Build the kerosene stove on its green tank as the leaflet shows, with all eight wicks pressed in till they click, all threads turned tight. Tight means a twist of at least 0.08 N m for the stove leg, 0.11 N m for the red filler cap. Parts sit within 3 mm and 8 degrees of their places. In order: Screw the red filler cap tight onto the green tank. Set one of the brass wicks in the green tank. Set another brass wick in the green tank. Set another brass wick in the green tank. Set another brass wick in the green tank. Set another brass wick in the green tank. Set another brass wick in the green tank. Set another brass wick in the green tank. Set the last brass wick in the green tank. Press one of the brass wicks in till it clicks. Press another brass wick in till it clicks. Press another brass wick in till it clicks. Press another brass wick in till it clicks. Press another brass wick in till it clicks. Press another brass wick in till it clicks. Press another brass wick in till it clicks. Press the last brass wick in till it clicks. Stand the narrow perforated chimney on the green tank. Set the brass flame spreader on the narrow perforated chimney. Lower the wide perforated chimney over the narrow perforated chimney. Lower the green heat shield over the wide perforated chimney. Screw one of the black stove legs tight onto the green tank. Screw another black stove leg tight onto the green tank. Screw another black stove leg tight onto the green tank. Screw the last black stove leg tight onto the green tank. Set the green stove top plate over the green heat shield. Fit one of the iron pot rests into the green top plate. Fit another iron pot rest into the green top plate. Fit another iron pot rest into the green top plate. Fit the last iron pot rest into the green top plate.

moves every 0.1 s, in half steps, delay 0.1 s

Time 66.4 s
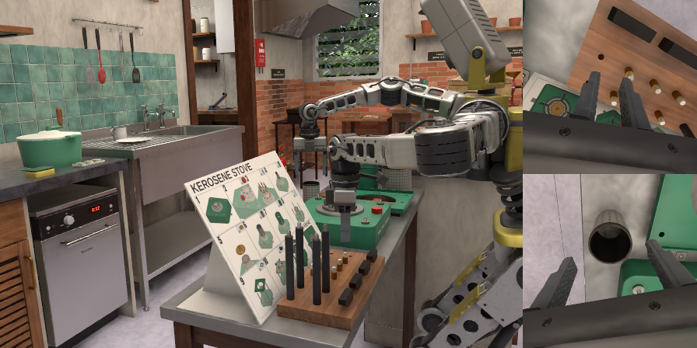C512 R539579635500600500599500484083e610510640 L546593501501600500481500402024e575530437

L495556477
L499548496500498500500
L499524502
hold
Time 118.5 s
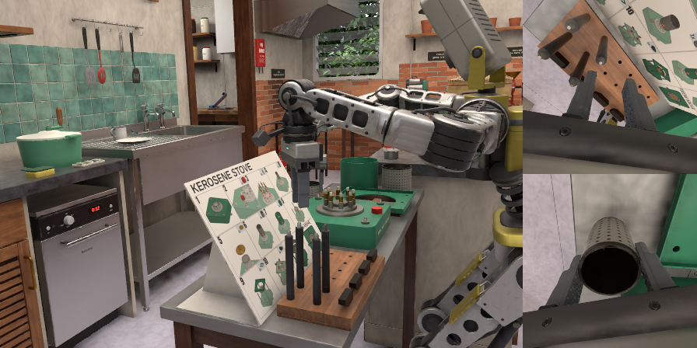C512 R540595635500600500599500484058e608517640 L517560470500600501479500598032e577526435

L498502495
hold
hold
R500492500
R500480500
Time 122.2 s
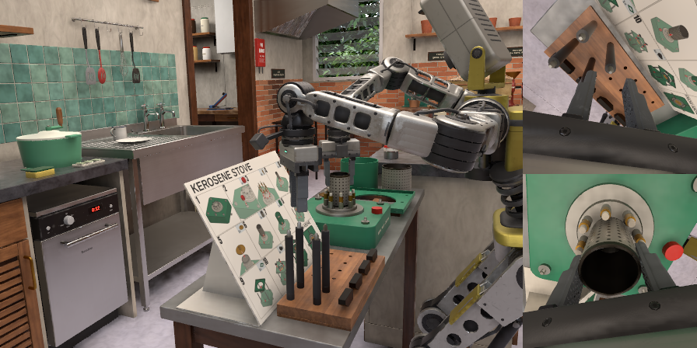C512 R554575572500600500600500504058e604496618 L516562466500600500479500598032e578527435

R500502500500500500515
hold
hold
hold
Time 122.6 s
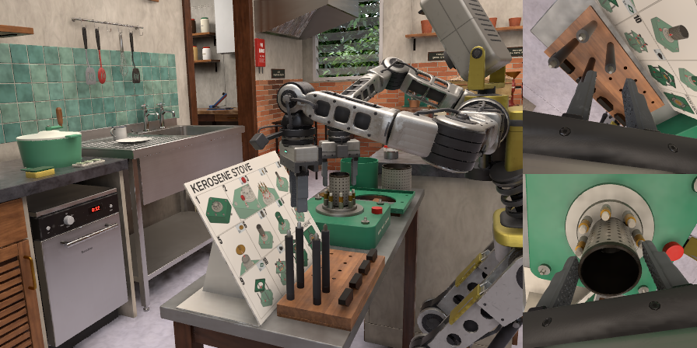C512 R554575572500600500600500504073e604496618 L516562466500600500479500598032e578527435

R500480500
R500446500
R501440515
R502466541
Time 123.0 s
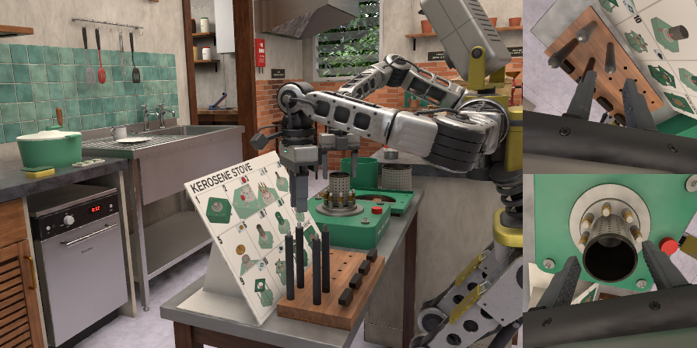C512 R554567572500600500600500504073e605493618 L516562466500600500479500598032e578527435

R505494570500500500462
R506510591
R506518602
R505524604
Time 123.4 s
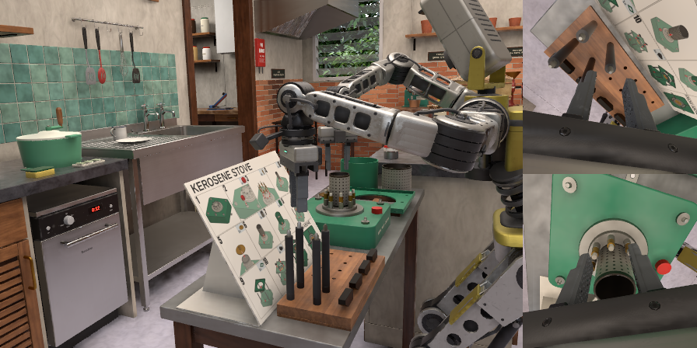C512 R555566589499600500600501504035e611492628 L516562466500600500479500598032e578527435

R505526604
R506526602
R506526602
R506526602
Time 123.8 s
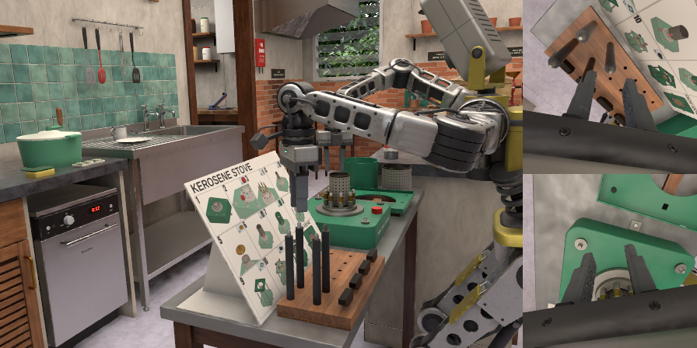C512 R556572612500600500600500504035e617496641 L516562466500600500479500598032e578527435

R505526604
R506526602
R505526604
R506526602e524536534
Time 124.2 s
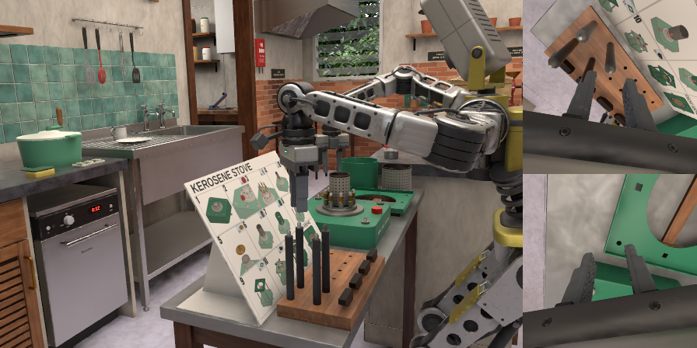C512 R558577632500600500600500504035e624501651 L516562466500600500479500598032e578527435

R506526602e521540531
R506528602e515534522
R507530600
R506534598
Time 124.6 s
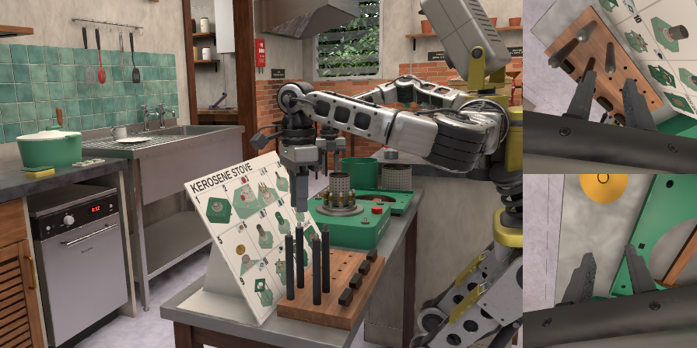C512 R559584658500600500600500504035e629509657 L516562466500600500479500598032e578527435

R504534584
R502532560
R501522534
R500510513
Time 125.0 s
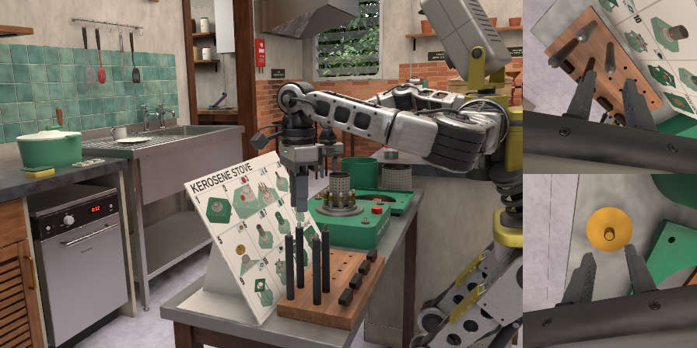C512 R560591674500600500600500504035e628517659 L516562466500600500479500598032e578527435

hold
hold
hold
R501536498
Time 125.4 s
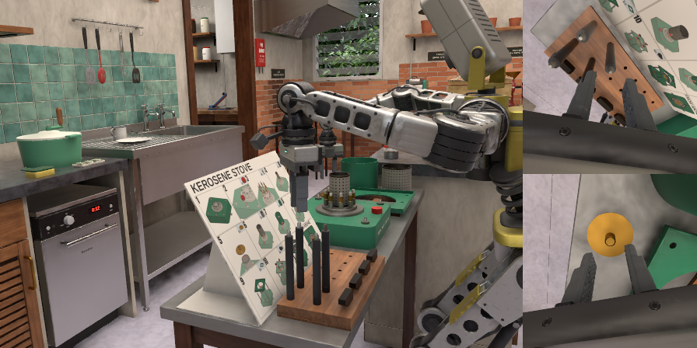C512 R560592675500600500600500504035e628518659 L516562466500600500479500598032e578527435

R501572498
R501572498
R500546500
R500524500
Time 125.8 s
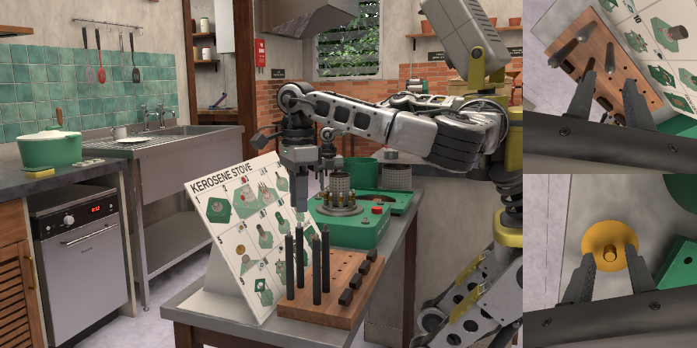C512 R560603675500600500600500504035e626524659 L516562467500600499479500598032e578527435

R500512500
hold
hold
R500500500500500500465
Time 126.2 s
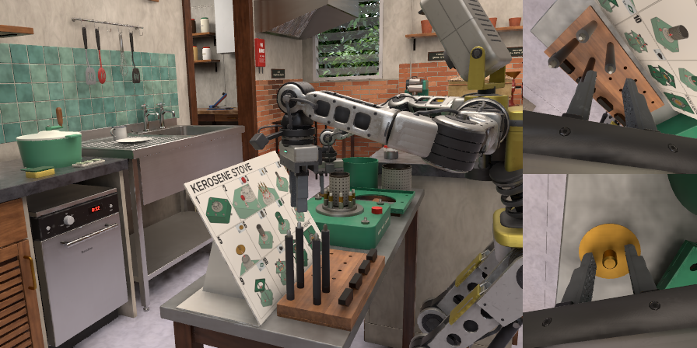C512 R560607675500600500600500504035e626526658 L516562466500600500479500598032e578527435

hold
hold
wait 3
R500492500
R499480496
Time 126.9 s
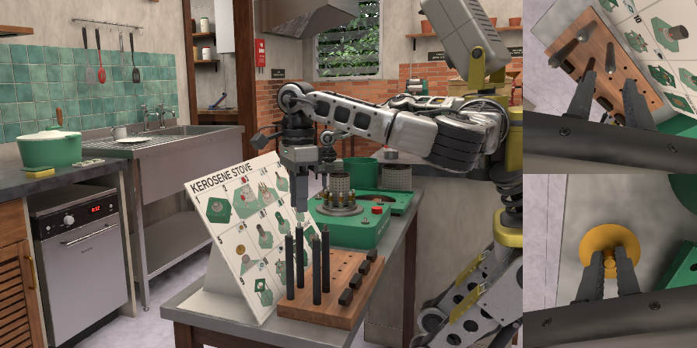C512 R560607675500600500600500504015e626526658 L516562466500600500479500598032e578527435

R498456476
R499438451
R496432428
R496438411
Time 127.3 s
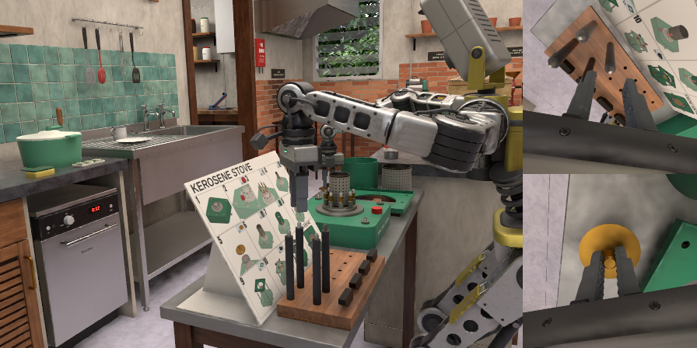C512 R560598669500600500600500504015e628520659 L516562466500600499479500598032e578527435

R494444402e495450485
R493448402e488454479
R493452400e485460476
R493454400
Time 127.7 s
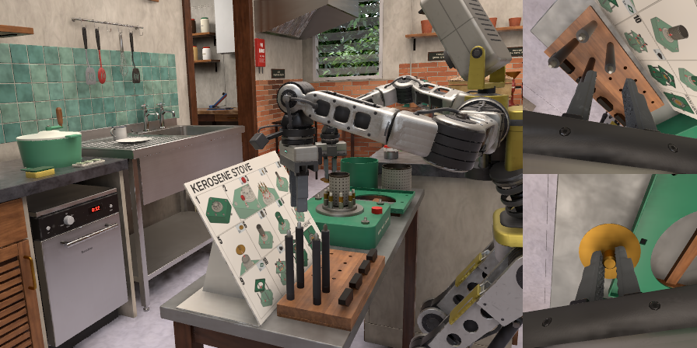C512 R559585648500600500600500504015e627509656 L516562466500600499479500598032e578527435

R494454398
R496454399
R493454400
R493454400
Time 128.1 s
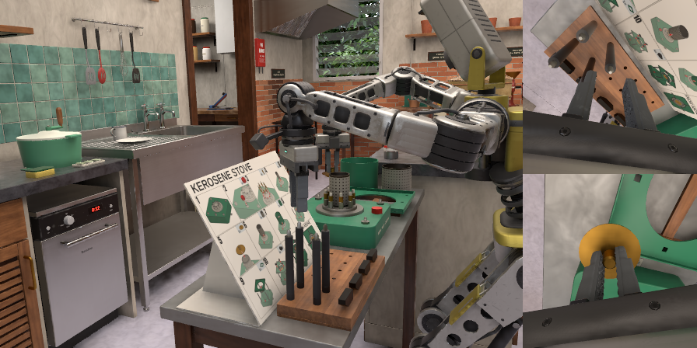C512 R557575626500600500600500504015e623501650 L516562466500600499479500598032e578527435

R493454400
R494454398
R494454398
R494456398
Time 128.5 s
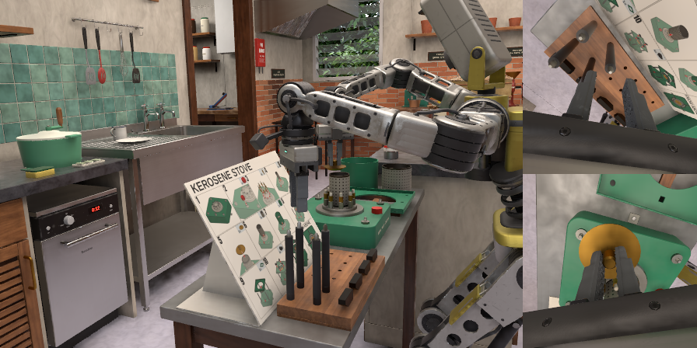C512 R556565603500600500600500504015e617495639 L516562466500600499479501598032e578527435

R494462398
R493470400
R494490415
R497510437
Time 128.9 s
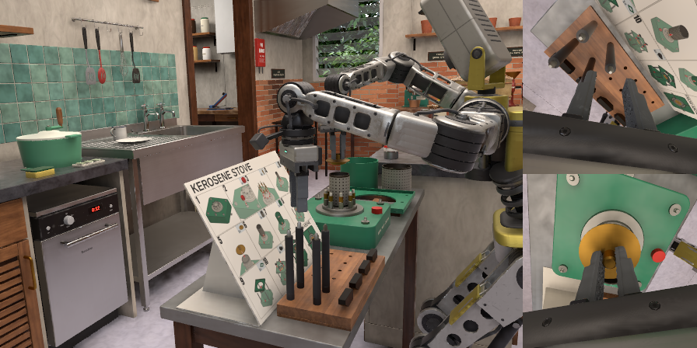C512 R555557581500600500600500504015e610491625 L516562466500600499479501598032e578527435

R496520469
R499518491
R500512500
hold
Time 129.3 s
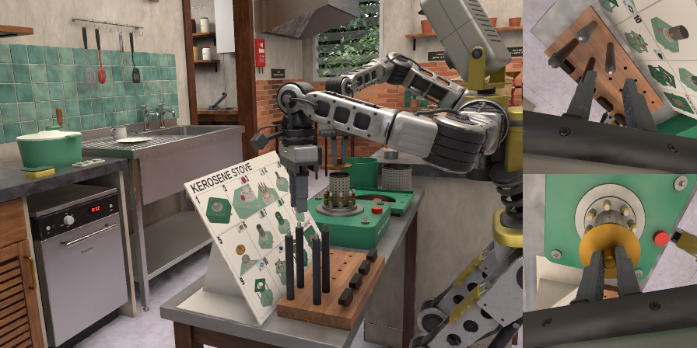C512 R554560572500600500600500504015e607492620 L516562466500600499479500598032e578527435

L500500500
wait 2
R500506500
R500514500
R500516500
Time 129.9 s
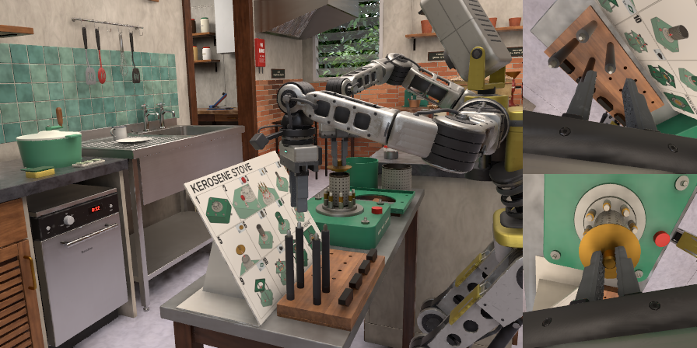C512 R554561572500600500600500504015e607492620 L516562466500600500479500598032e578527435

R500514500
R500514500
R500512500
R500506500
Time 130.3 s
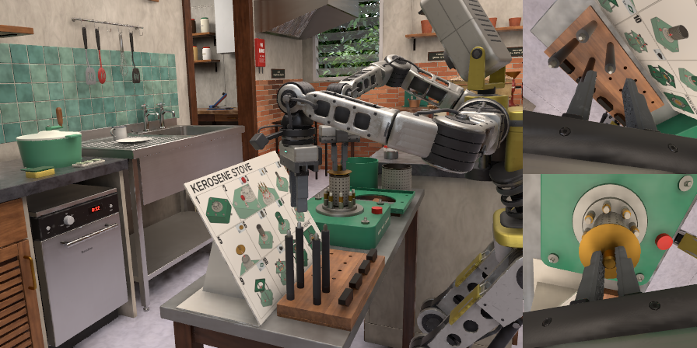C512 R554564572500600500600500504015e606494620 L516562467500600500479500598032e578527435

R500502500
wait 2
R500502500500500500513
hold
R500502500
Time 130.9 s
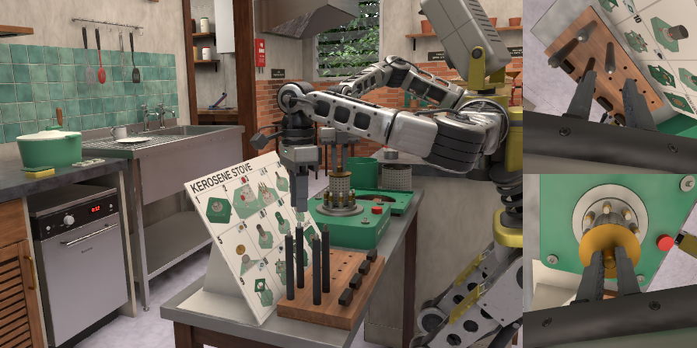C512 R554565572500600500600500504015e606494620 L516562467500600500479500598032e578527435

hold
R500490500
R500472500
R507460509
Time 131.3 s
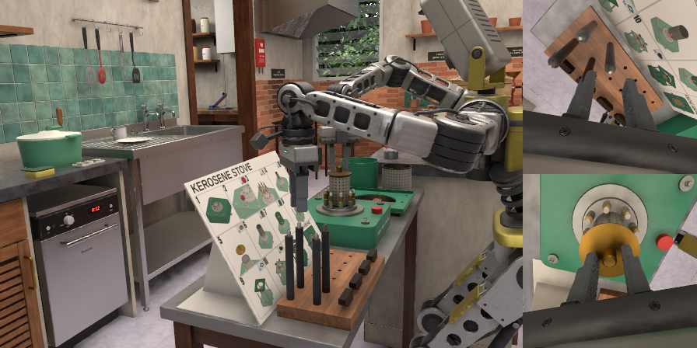C512 R554563572500600500600500504028e606494620 L516562467500600500479500598032e578527435

R522458527
R541468551500500500503
R555484571
R563498580
